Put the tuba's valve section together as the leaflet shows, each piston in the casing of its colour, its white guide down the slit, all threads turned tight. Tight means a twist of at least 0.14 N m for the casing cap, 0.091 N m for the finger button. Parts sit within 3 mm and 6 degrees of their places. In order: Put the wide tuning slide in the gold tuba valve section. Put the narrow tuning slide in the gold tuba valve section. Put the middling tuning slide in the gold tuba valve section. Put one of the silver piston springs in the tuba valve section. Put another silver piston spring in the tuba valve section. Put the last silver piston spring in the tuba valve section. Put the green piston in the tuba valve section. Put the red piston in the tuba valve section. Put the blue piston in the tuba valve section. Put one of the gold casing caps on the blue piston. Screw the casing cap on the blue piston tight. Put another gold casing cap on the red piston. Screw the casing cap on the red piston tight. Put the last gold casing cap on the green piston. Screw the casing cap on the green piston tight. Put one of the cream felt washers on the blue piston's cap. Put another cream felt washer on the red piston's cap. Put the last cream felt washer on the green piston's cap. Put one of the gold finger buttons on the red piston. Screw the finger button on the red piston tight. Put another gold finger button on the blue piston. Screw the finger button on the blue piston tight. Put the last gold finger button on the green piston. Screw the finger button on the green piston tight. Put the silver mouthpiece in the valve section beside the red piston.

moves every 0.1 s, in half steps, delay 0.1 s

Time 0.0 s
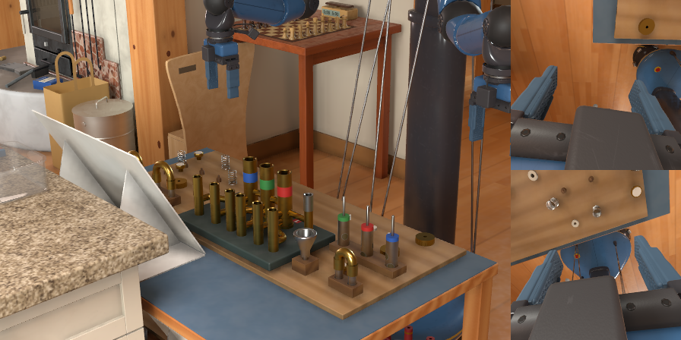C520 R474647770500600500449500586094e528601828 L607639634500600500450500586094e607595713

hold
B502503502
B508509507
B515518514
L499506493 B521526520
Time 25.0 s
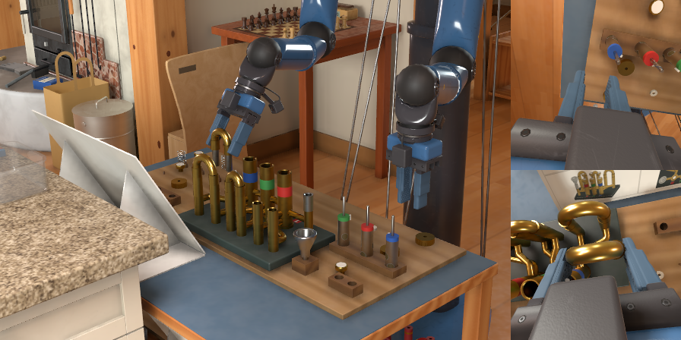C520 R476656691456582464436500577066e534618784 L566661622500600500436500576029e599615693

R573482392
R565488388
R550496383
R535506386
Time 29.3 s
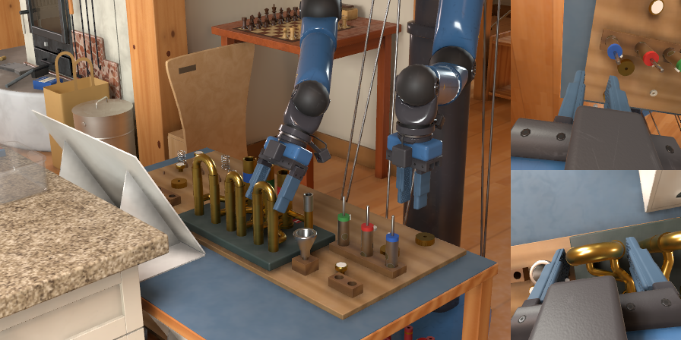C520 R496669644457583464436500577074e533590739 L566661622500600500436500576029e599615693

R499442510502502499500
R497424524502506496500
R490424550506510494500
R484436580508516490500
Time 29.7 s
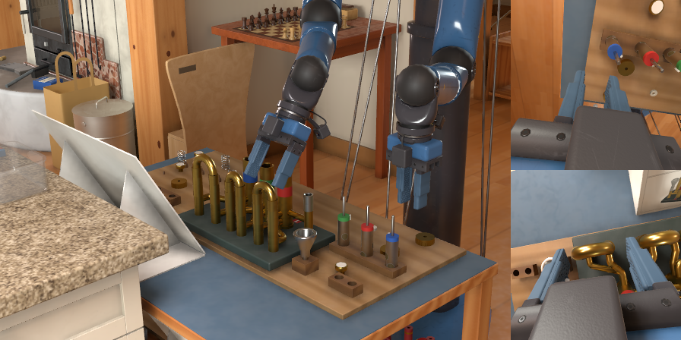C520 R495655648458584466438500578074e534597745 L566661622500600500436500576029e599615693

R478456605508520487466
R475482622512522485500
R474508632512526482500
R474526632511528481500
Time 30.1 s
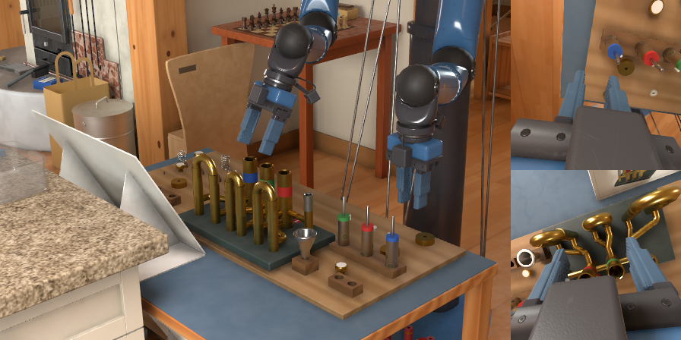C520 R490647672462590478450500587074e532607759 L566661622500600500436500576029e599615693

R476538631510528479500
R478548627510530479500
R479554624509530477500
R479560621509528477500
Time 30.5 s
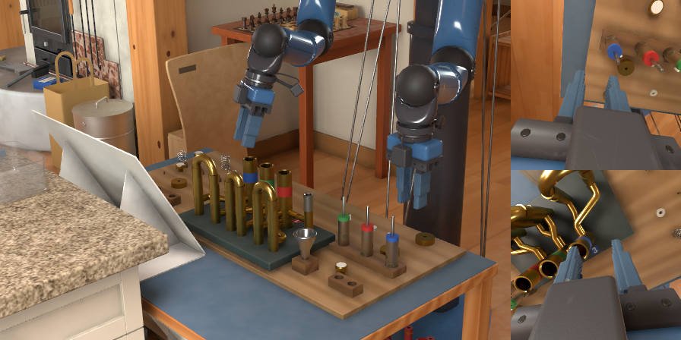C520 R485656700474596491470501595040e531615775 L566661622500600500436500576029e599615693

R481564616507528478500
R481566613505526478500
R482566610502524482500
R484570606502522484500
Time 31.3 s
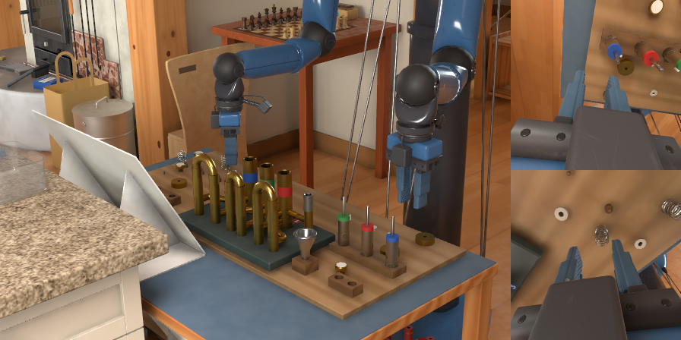C520 R478683743500600499502501600040e536621799 L566661622500600500436500576029e599615693

hold
R500498500
hold
hold
R502506499500486500500
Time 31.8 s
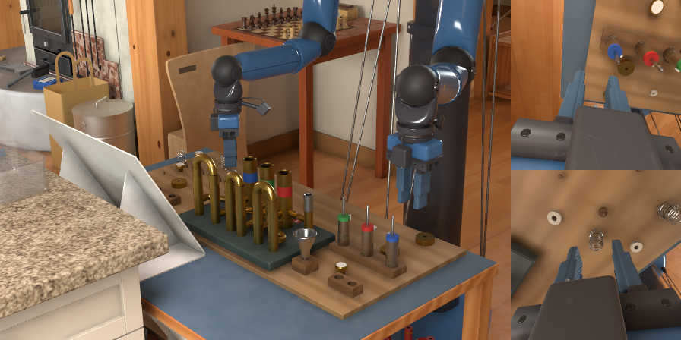C520 R478684744500600500502500600040e536621799 L566661622500600500436500576029e599615693

R504516499500470500500
R503526501500466500500
R502532499500472500500
R500526500500484500500
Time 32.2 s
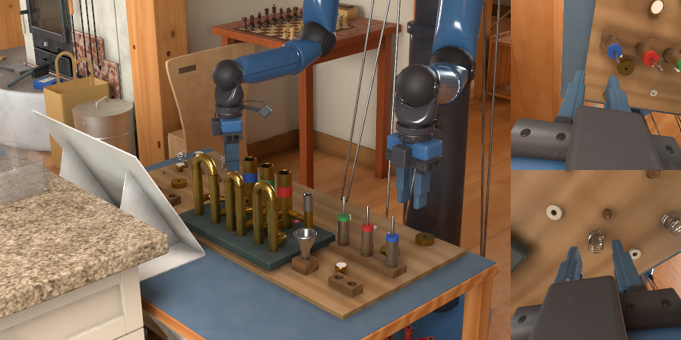C520 R478688745500600500484500599040e536621799 L566661622500600500436500576029e599615693

R500518500
R500508500
hold
R501500502500500500477
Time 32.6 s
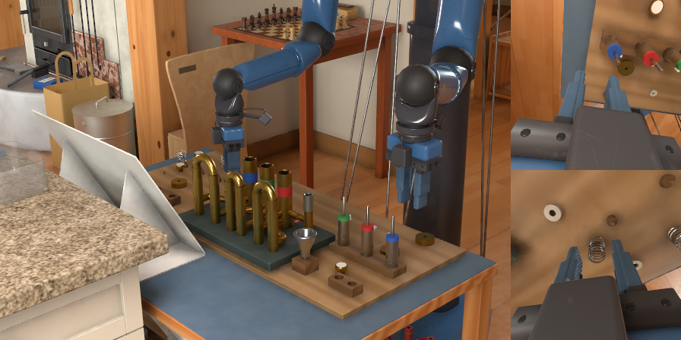C520 R478692744500600500477500597040e535621799 L566661622500600500436500576029e599615693

hold
hold
hold
hold
hold
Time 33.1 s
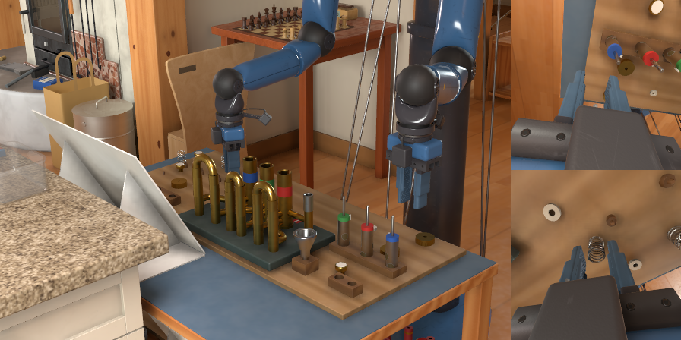C520 R478692744500600500477500597023e536621799 L566661622500600500436500576029e599615693

hold
hold
R502476499
R503450493
R508432468500496500500
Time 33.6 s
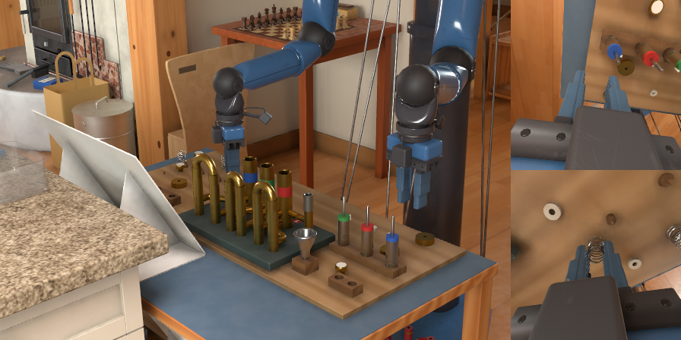C520 R478690744500600500477500597021e536621799 L566661622500600500436500576029e599615693

R517422443500494500500
R523420425500492500500
R523426415502490499500
R524430410502490499500
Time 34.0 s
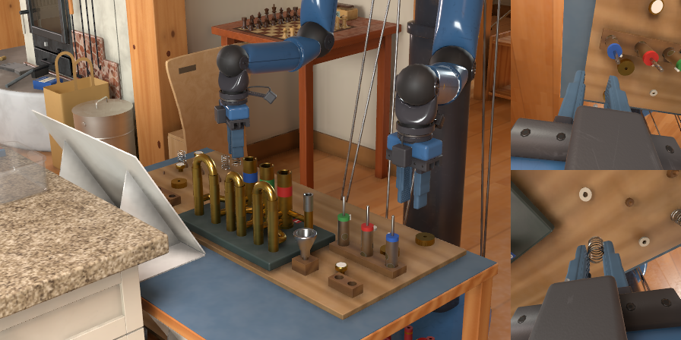C520 R482674734499600500473500596021e534620795 L566661622500600500436500576029e599615693

R526434409499490498500
R529438406499488498500
R530442404500488500500
R530448401500490500500
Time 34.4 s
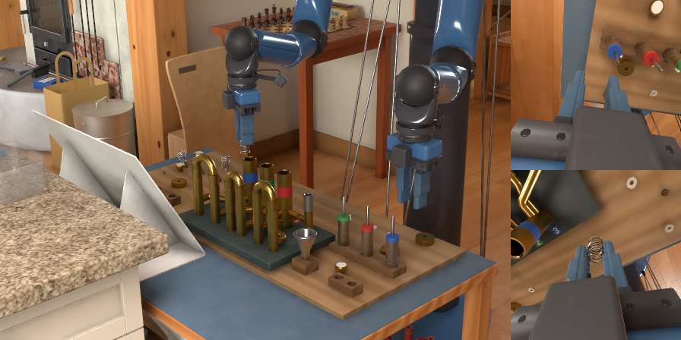C520 R488659713500600500465500594021e528616780 L566661622500600500436500576029e599615693

R529456399499490498500
R530470396497490499500
R529484399498492501500
R523504425
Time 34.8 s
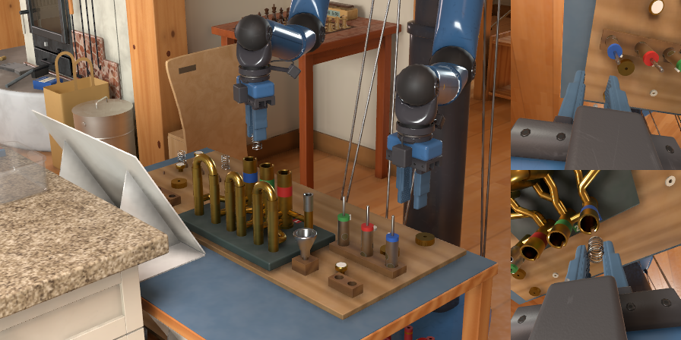C520 R494650690500600500458500591021e525608762 L566661622500600500436500576029e599615693

R514518452497496499500
R506514480
R501504497
R499500503500500500500
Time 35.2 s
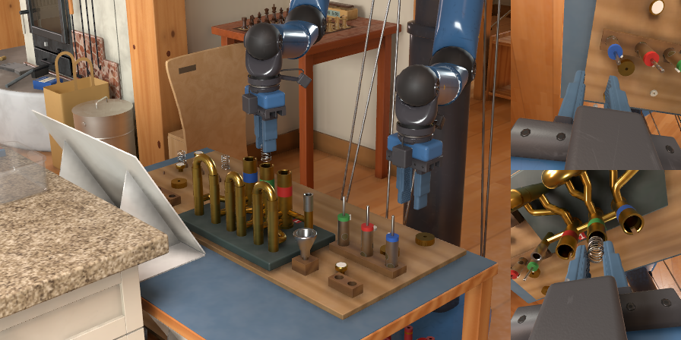C520 R498652678500600500455500589021e525602753 L566661621500600500436500576029e599615693

hold
hold
R501508502
R501516502
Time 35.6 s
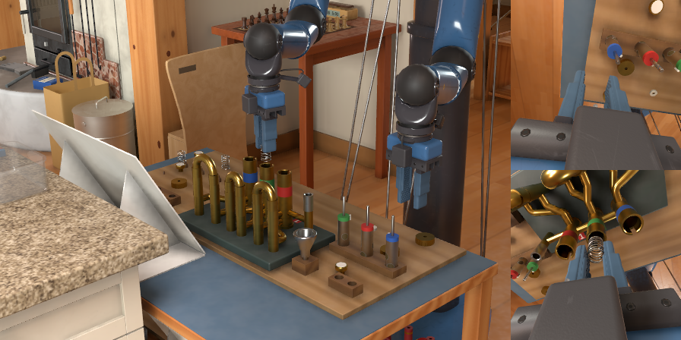C520 R498652679500600500455500589021e525602754 L566661622500600500436500576029e599615693

R501516502
R499516503
R498522501
R500526500
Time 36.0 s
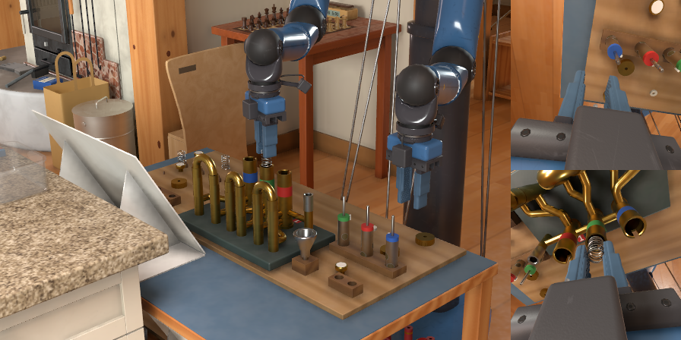C520 R498655679500600500455500589021e525603754 L566661622500600500436500576029e599615693

R500524500
R500518500
R500510500
hold
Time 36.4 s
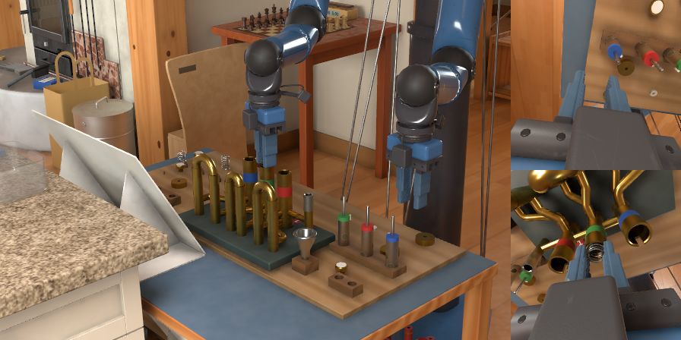C520 R498661679500600500455500589021e525603754 L566661622500600500436500576029e599615693

hold
R501500502502500499510
R501500502502500499509
R500500500
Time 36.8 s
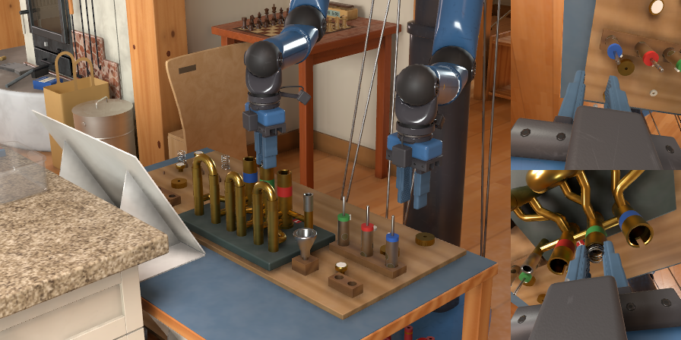C520 R498661679500600501455500589021e525602754 L566661622500600500436500576029e599615693

hold
hold
hold
R499496503
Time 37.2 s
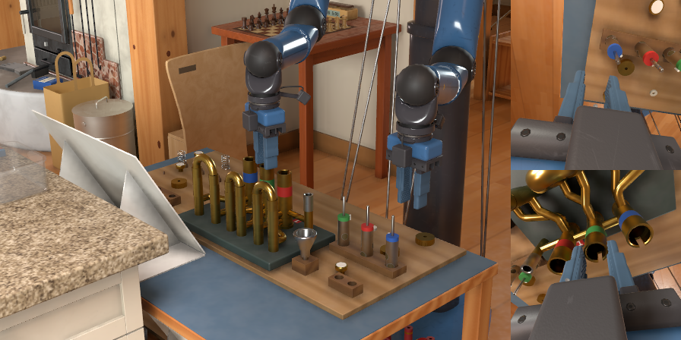C520 R498661679500600501455500589030e525602754 L566661622500600500436500576029e599615693

R497480514
R490466533500500500510
R482476567500498500500
R475496600500496500500
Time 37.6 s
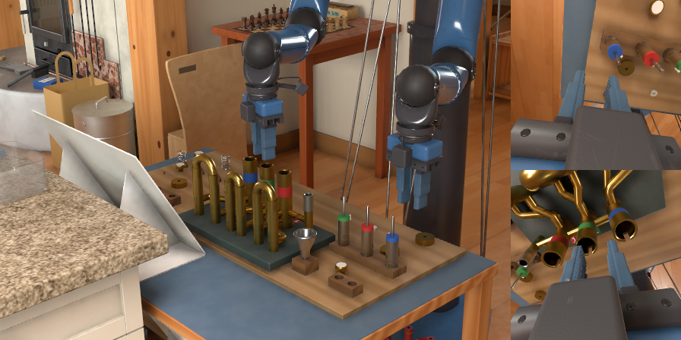C520 R496656684500600500455500589030e525604757 L566661621500600500436500576029e599615693

R471512612500496500500
R471522615500496500500
R471528612
R471532612503496501500
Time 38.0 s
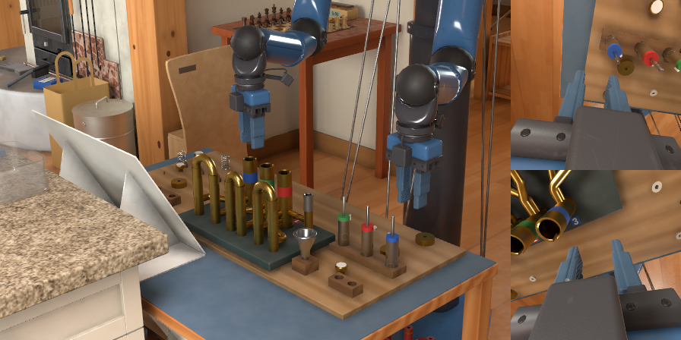C520 R490659709500600499452501588040e527614775 L566661622500600500436500576029e599615693

R470536611503494501500
R472538610
R472538610500496500500
R472540610500496500500
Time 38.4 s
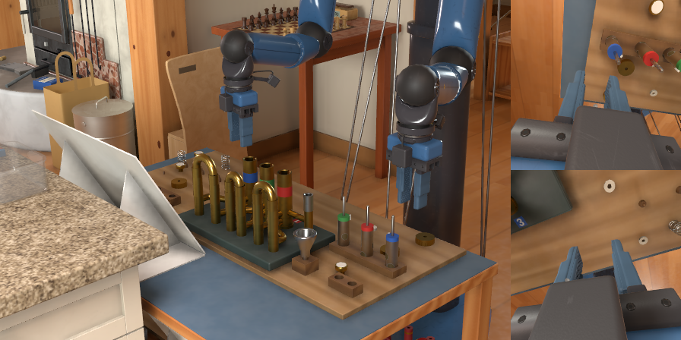C520 R483667733500600500449500586040e533620792 L566661622500600500436500576029e599615693

R472542607501496502500
R473544604501496502500
R473544604501496502500
R474544599501496502500
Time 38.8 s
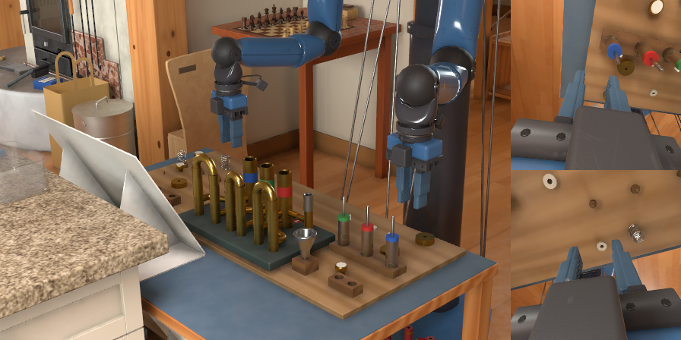C520 R477677756500600500447501585040e540622804 L566661622500600500436500576029e599615693

R480538575
R487528549
R494516523
R497504507
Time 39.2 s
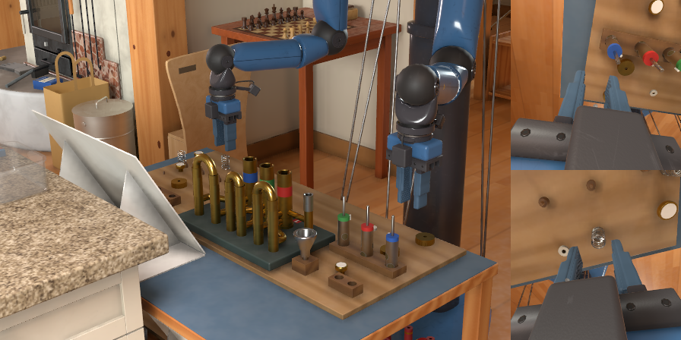C520 R473684771500600500445500584040e545622807 L566661622500600500436500576029e599615693

hold
hold
R500520500
R499540498
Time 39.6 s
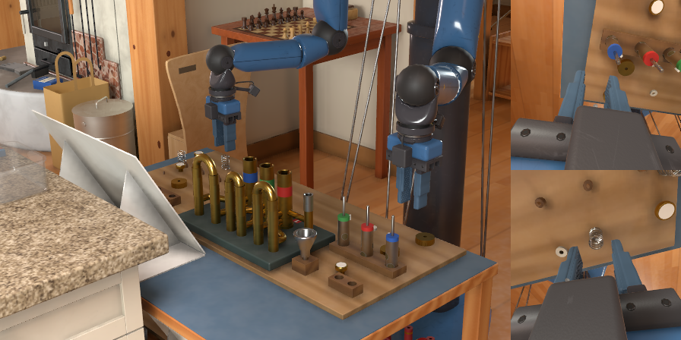C520 R473685771500600500445500584040e545622807 L566661622500600500436500576029e599615693

R499538498
R500526500
R501512502
hold
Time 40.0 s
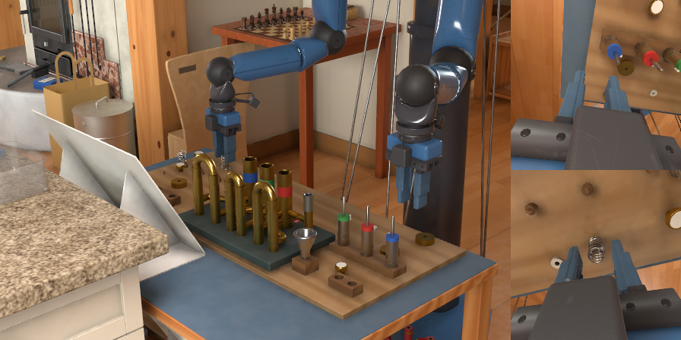C520 R473692771500600500445500584040e544622807 L566661622500600500436500576029e599615693

hold
R500500500500498500478
hold
R500500500500500500500
hold
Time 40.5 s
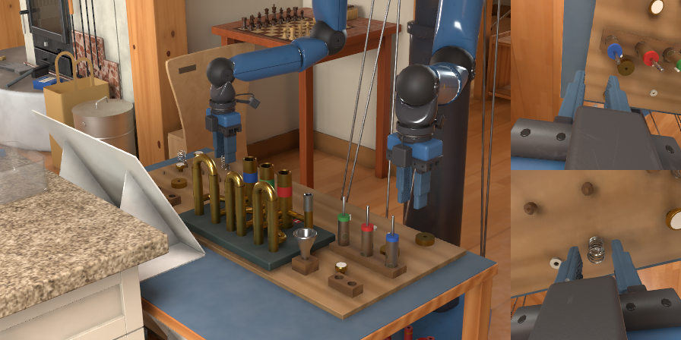C520 R473692771500600500445500583040e544622807 L566661622500600500436500576029e599615693

hold
hold
hold
hold
R503476493500500500496
